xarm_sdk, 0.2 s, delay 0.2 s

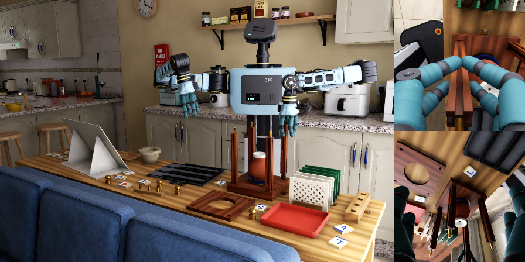R 409 -274 340, -3 21 -98, -99 -16 0, 112, tips 19 -66 131, 19 66 131, -19 66 131, -19 -66 131. L 323 132 240, 0 0 -100, 95 -32 0, 0, tips 18 10 128, 19 -5 127, -19 -16 131, -19 17 131. Base. Camera 1811 119 556, -95 -25 -20, -25 97 -2
right.set_servo_cartesian([409.3, -274.3, 340.2, -180.0, 12.0, -81.0])
right.set_gripper_position(850)
right.move_thumb(18.8, -65.9, 131.2)
right.move_index(18.6, 66.0, 131.3)
right.move_middle(-18.6, 66.4, 131.3)
right.move_ring(-18.6, -66.2, 131.1)
left.set_servo_cartesian([322.7, 132.4, 239.6, -179.9, -0.2, 71.5])
left.set_gripper_position(0)
left.move_thumb(18.5, 9.5, 128.4)
left.move_index(18.6, -5.0, 127.1)
left.move_middle(-18.6, -16.3, 131.1)
left.move_ring(-18.6, 16.9, 131.1)
base.move(0.0, 0.0, 0.0)

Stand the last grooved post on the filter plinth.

right.set_servo_cartesian([409.1, -274.2, 340.2, -180.0, 12.0, -81.0])
right.move_thumb(18.8, -65.9, 131.3)
right.move_index(18.6, 65.9, 131.4)
right.move_ring(-18.6, -66.2, 131.2)
left.set_servo_cartesian([322.7, 132.3, 233.2, -179.8, -0.2, 71.0])
left.move_thumb(18.4, 8.7, 128.1)
left.move_index(18.6, -3.4, 126.1)
left.move_middle(-18.6, -2.4, 126.0)
left.move_ring(-18.6, 3.8, 125.9)
